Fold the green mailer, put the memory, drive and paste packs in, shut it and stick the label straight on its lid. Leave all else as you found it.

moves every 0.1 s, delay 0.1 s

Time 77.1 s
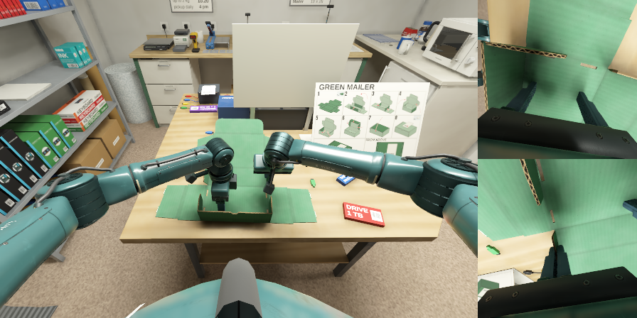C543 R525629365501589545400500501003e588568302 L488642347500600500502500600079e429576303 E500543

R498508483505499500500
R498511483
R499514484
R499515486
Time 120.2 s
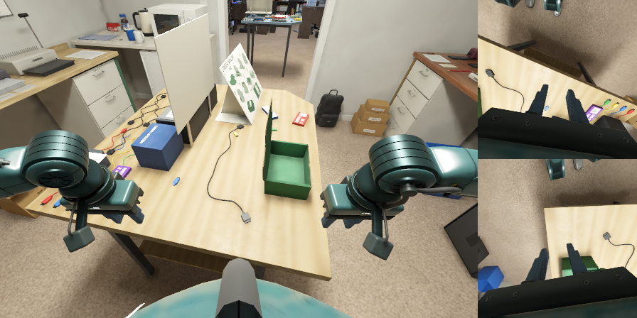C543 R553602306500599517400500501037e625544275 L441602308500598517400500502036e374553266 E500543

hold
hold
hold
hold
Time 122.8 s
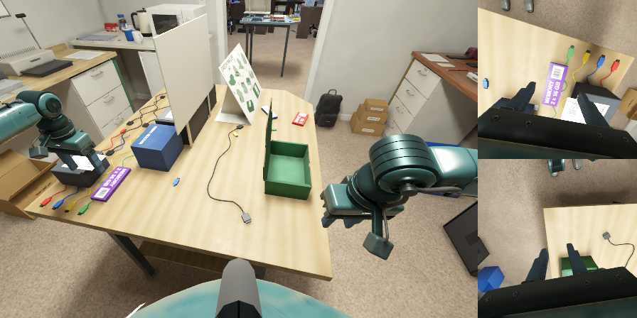C543 R553602306500599517400500501037e625544275 L385614356500600500401500516082e384555282 E500543

hold
hold
hold
L501515498500501500500
L501532496
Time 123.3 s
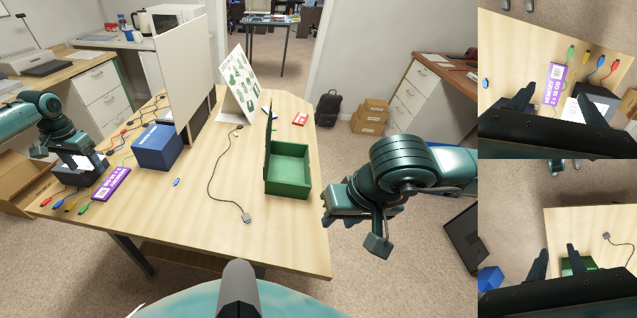C543 R553602306500599517400500501037e625544275 L385614357500600500401500516082e384556282 E500543

L501539496500501500500
L501538498
L500538499
L500536500
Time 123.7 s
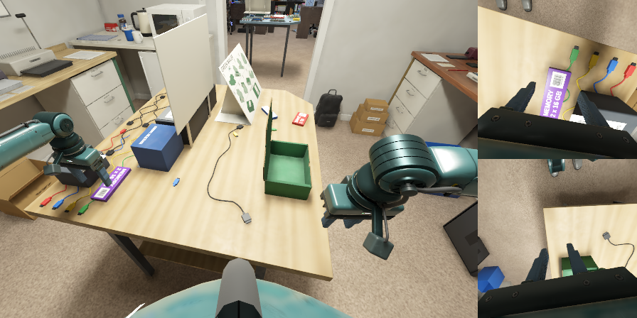C543 R553602306500599517400500501037e625544275 L385629355500600500402500517082e386561282 E500543

L500526500
L501515500
L500506500
hold
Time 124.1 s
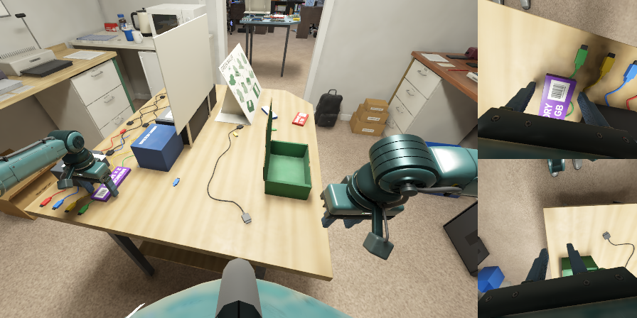C543 R553602306500599517400500501037e625544275 L386641355500600500402500517082e389566283 E500543

hold
L500499500500500500460
L500499500500500500460
L500500500500500500461
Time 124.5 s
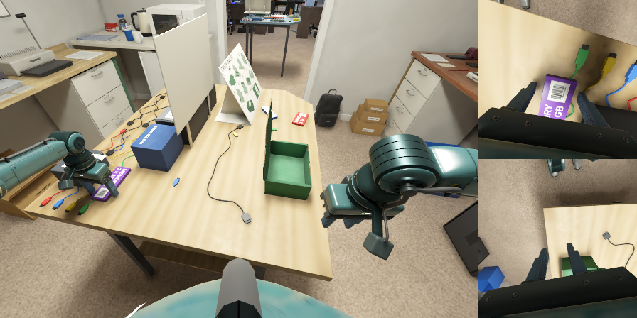C543 R553602306500599517400500501037e625544275 L386641355500600500402500517075e389566283 E500543

hold
hold
hold
hold
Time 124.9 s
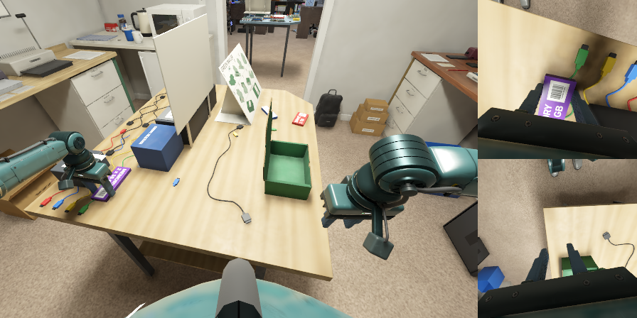C543 R553602306500599517400500501037e625544275 L386641355500600500402500517054e389566283 E500543

hold
L502491498
L504481495
L509468489
L516459483e479480480
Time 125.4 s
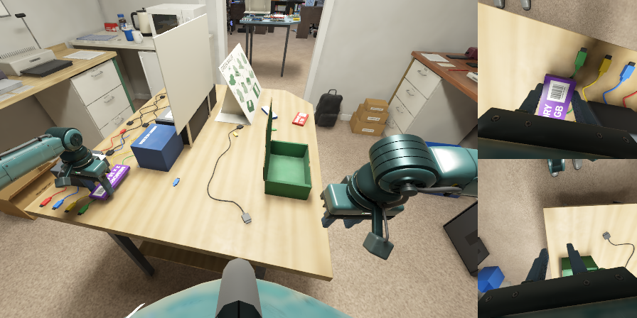C543 R553602306500599517400500501037e625544275 L388633353500600500402500517054e385563280 E500543

L520456480500500499500e481480482
L522457480e485482484
L526460480
L530464478499502500500
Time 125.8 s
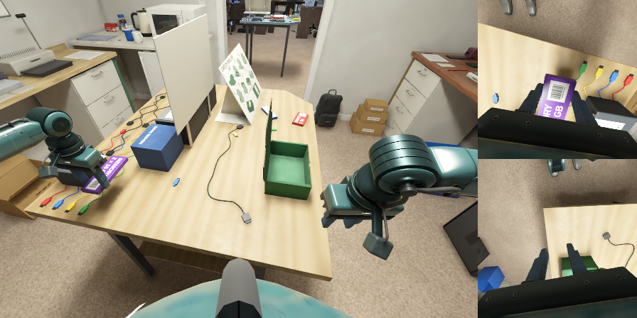C543 R553602306500599517400500501037e625544275 L398615344500600501402500518054e378555272 E500543

L534473474500513500500
L538482471500525499500
L541489469499533499500
L542492468499537500500
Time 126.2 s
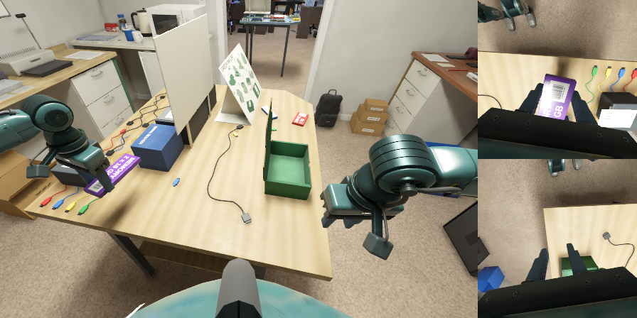C543 R553602306500599517400500501037e625544275 L414606332500600500412500548054e375553268 E500543

L542494468500538500500
L542495468500539499500
L542495468499539499500
L542495468499539500500e506500512
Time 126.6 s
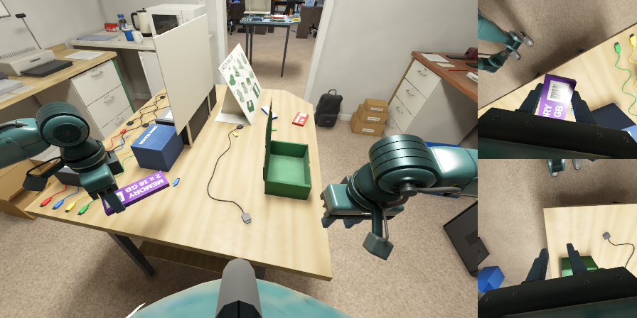C543 R553602306500599517400500501037e625544275 L430604320500600501447500585054e375553268 E500543

L542495468500538500500
L539495470500535499500
L523497481499522499500
L508499494
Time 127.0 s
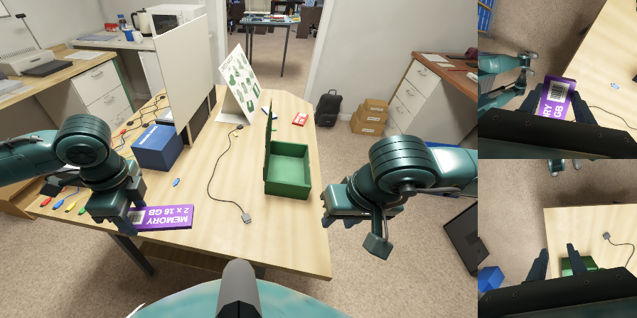C543 R553602306500599517400500501037e625544275 L447602307500600500498500600054e379554274 E500543

hold
L500500501500500500500
hold
B499498501
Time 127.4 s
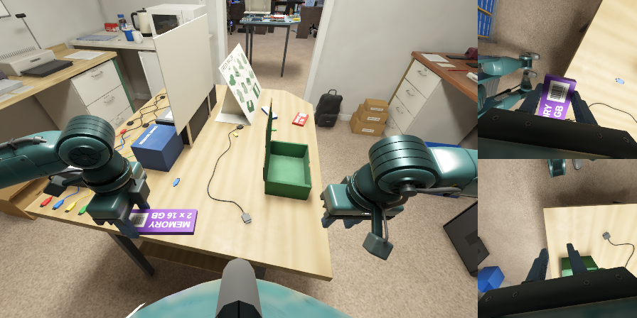C543 R553602306500599517400500501037e625544275 L447602306500600500501500600054e380554276 E500543

B498495503
B497491506
B496488508
B495485511
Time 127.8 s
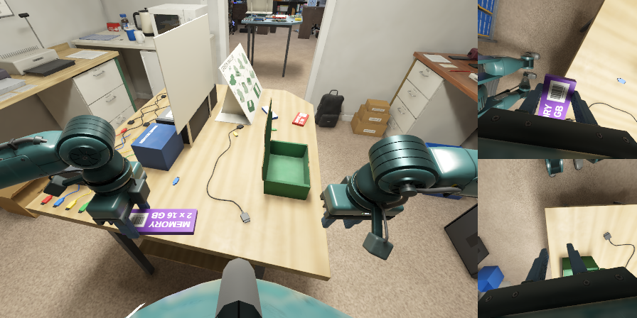C543 R553602306500599517400500501037e625544275 L447602306500600500501500600054e380554276 E500543

B494482513
B493479515
B492476516
B491473518
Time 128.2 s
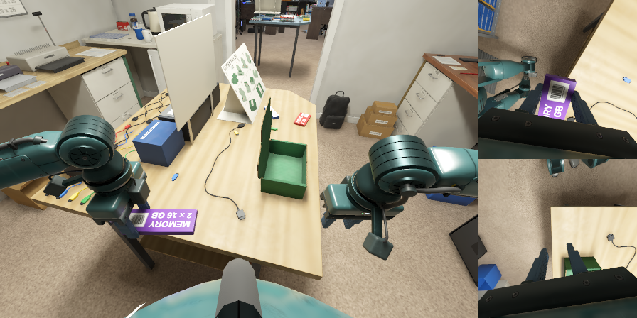C543 R553602306500599517400500501037e625544275 L447602306500600500501500600054e380554276 E500543

B491470520
B490468522
B489467523
B489465524
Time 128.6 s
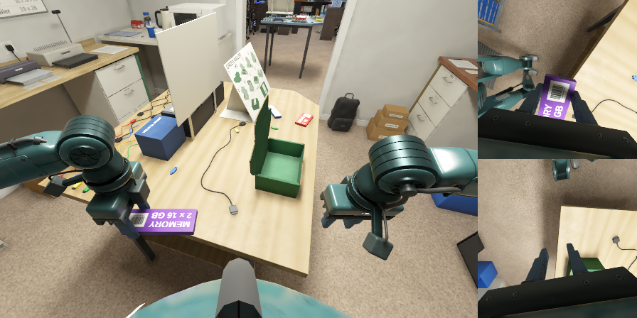C543 R553602306500599517400500501037e625544275 L447602306500600500501500600054e380554276 E500543

B489464525
B488463526
B488462527
B488461527
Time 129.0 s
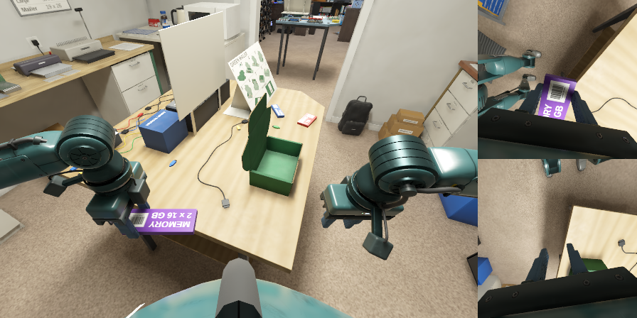C543 R553602306500599517400500501037e624544274 L447602306500600500501500600054e378554278 E500543

B488461527
B488461526
B488462526
B488463526
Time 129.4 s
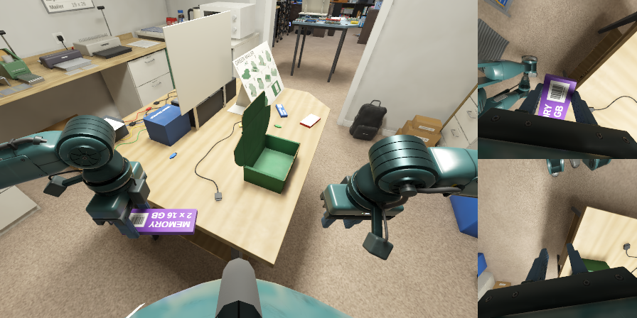C543 R553602306500599517400500501037e625544275 L447602307500600500501500600054e380554276 E500543

B488464525
B489465524
B489466523
B490469521
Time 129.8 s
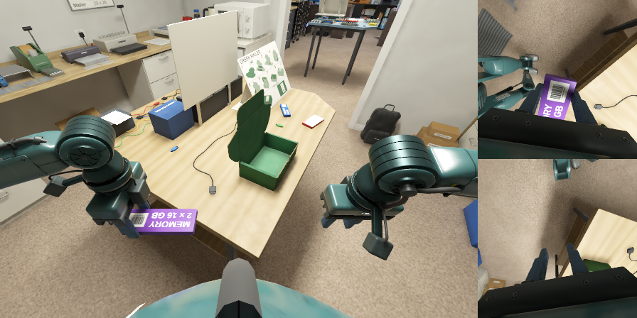C543 R553602306500599517400500501037e625544275 L447602306500600500501500600054e380554276 E500543

B491471520
L499500500 B492474518
B492476516
B493479514
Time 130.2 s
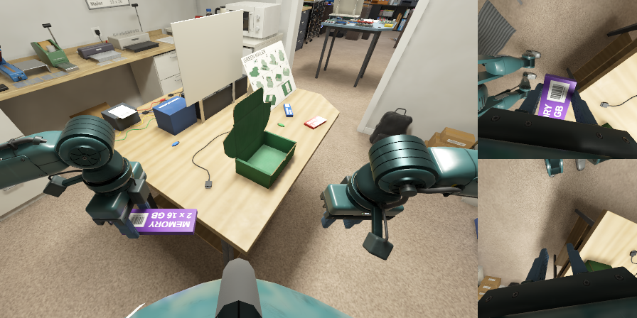C543 R553602306500599517400500501037e625544275 L447602306500600500501500600054e379554275 E500543

B494482513
B495486511
B496489508
B497492505
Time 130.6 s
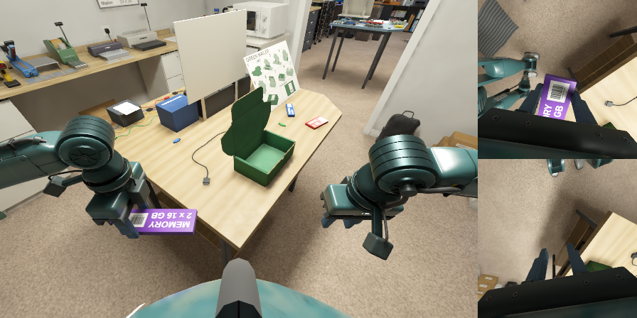C543 R553602306500599517400500501037e625544275 L447602306500600500501500600054e380554276 E500543

B499495503
hold
hold
hold
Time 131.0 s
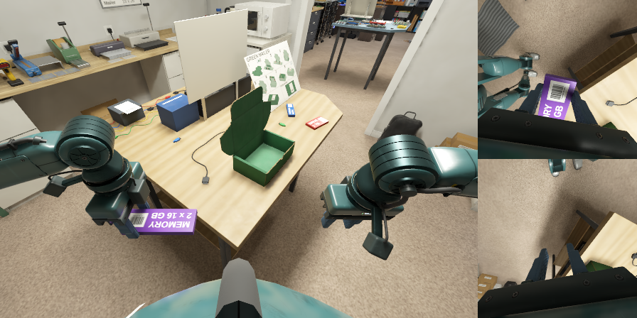C543 R553602306500599517400500501037e625544275 L447602306500600500501500600054e380554275 E500543

hold
hold
hold
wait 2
B501498502
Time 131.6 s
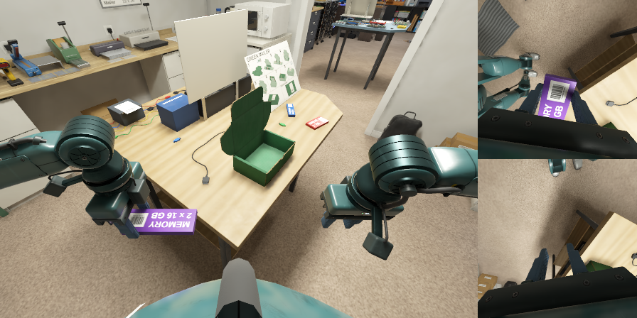C543 R553602306500599517400500501037e625544275 L447602306500600500501500600054e380554276 E500543

B501495504
B502493506
B502491507
B503489508
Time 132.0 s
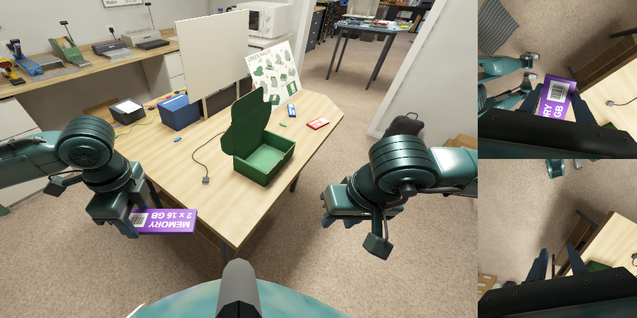C543 R553602306500599517400500501037e625544275 L447602306500600500501500600054e380554276 E500543

B503487510
B504485512
B505483513
B505482514
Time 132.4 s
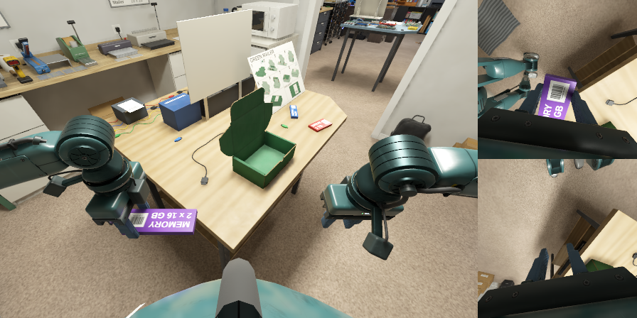C543 R553602306500599517400500501037e626544276 L447602306500600500501500600054e380554275 E500543

B505480516
B506478517
B507476519
B507475520
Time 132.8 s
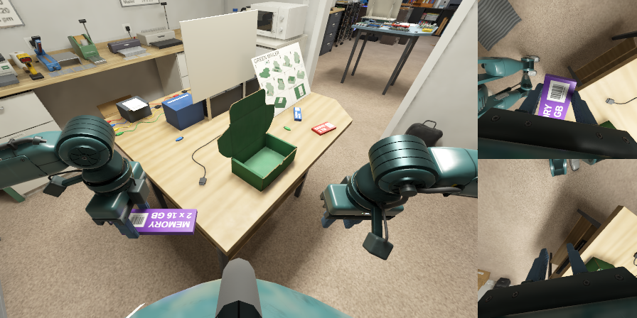C543 R553602306500599517400500501037e625544275 L447602307500600500501500600054e380554276 E500543

B507473521
B508472522
B509470524
B509469525
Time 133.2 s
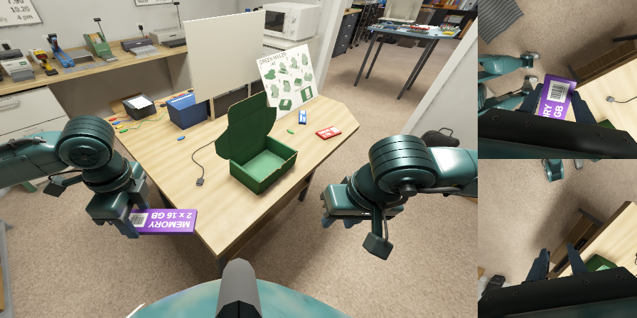C543 R553602306500599517400500501037e625544275 L447602307500600500501500600054e380554276 E500543

B509468526
B509467526
B510465527
B510464528
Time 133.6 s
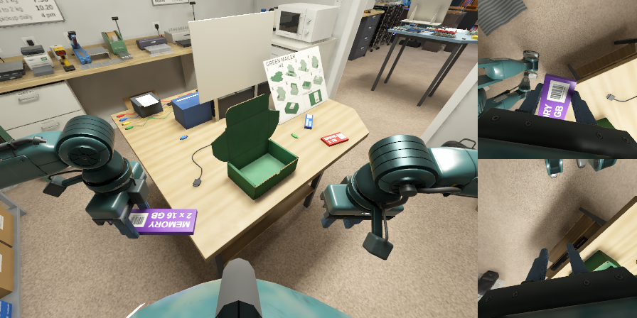C543 R553602306500599517400500501037e627544277 L447602307500600500501500600054e381554275 E500543

B510464529
B511463530
B511462530
B511462530
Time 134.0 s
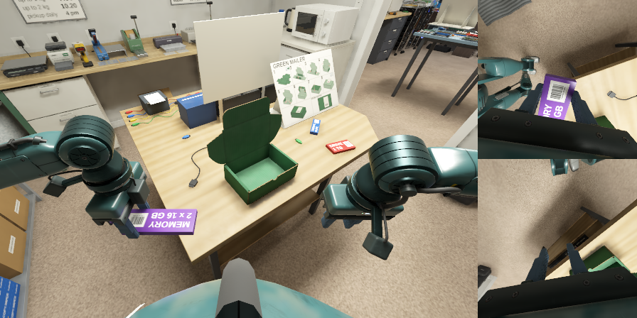C543 R553602306500599517400500501037e625544275 L447602307500600500501500600054e380554276 E500543

B511461531
B511460532
B511460532
B512460531
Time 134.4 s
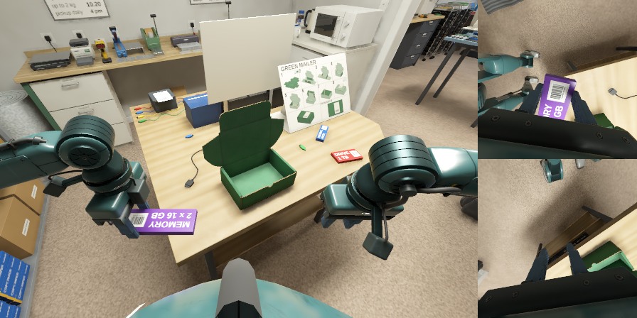C543 R553602306500599517400500501037e627544277 L447602306500600500501500600054e381554275 E500543

B512460531
B512461532
B511461532
B511461531
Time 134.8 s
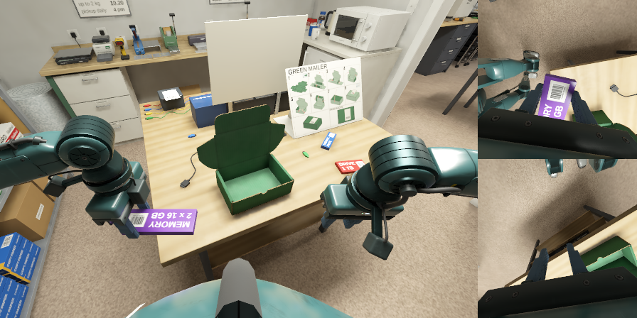C543 R553602306500599517400500501037e627544277 L447602306500600500501500600054e381554275 E500543

B511461530
B511461530
B511462530
B511463530
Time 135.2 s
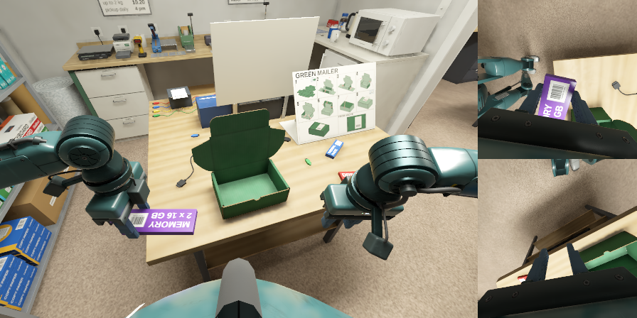C543 R553602306500599517400500501037e626544277 L447602306500600500501500600054e381554275 E500543

B511464529
B510464528
B509465528
B509466527
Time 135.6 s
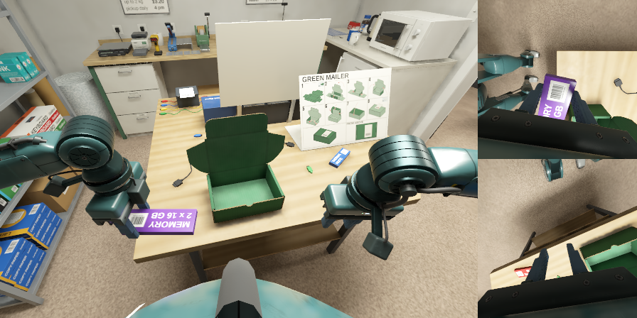C543 R553602306500599517400500501037e626544276 L447602306500600500501500600054e381554275 E500543

B509468526
B509469525
B509470524
B508471522
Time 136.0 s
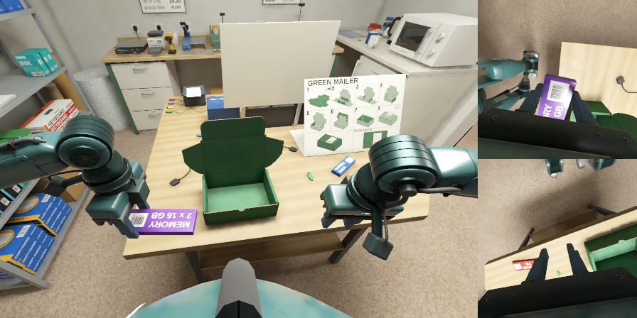C543 R553602306500599517400500501037e625544275 L447602306500600500501500600054e380554275 E500543

B507473521
B507475520
B507476519
B506478518
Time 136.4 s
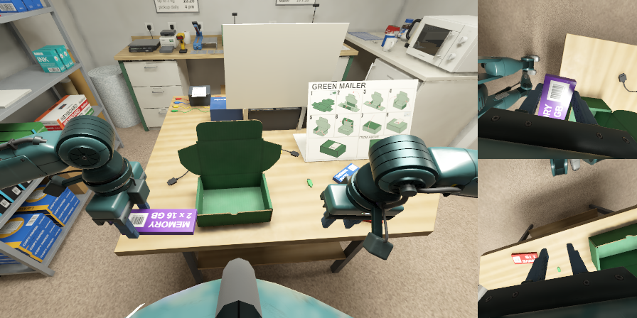C543 R553602306500599517400500501037e625544275 L447602306500600500501500600054e379554276 E500543

B505480516
B505482514
B505483513
B504485512
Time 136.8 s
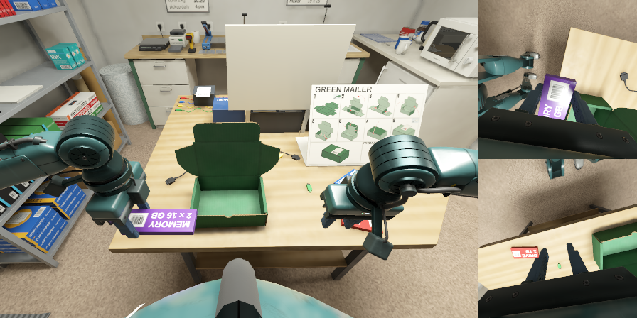C543 R553602306500599517400500501037e626544276 L447602307500600500501500600054e380554275 E500543

B503487510
B503489509
B503491507
B502493505
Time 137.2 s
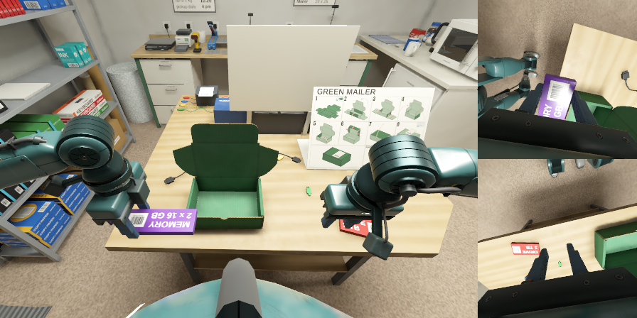C543 R553602306500599517400500501037e625544275 L447602307500600500501500600054e380554276 E500543

B501495504
hold
hold
hold
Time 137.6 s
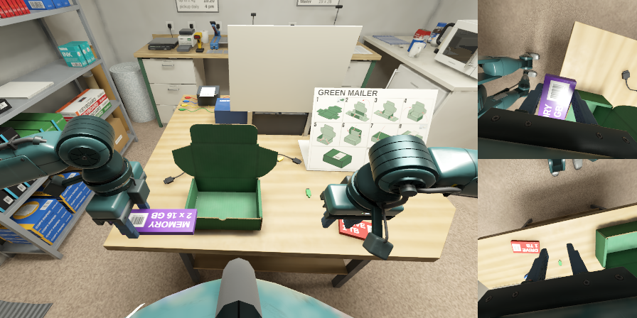C543 R553602306500599517400500501037e625544275 L447602306500600500501500600054e379554276 E500543

B503500500
B512499497
B522499494
B524499494
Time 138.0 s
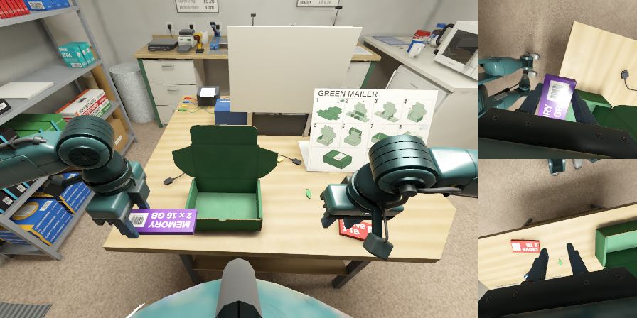C543 R553602306500598518400500501037e625544277 L447602307500600500501500600054e380554278 E500543

B515500497
hold
hold
hold
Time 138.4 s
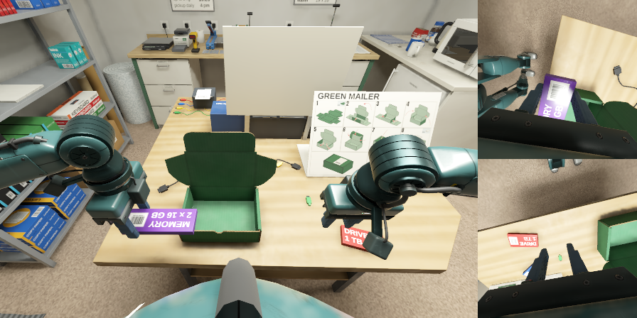C543 R553602306500599517400500501037e625544275 L447602306500600500501500600054e380554276 E500543

hold
hold
hold
L510504518
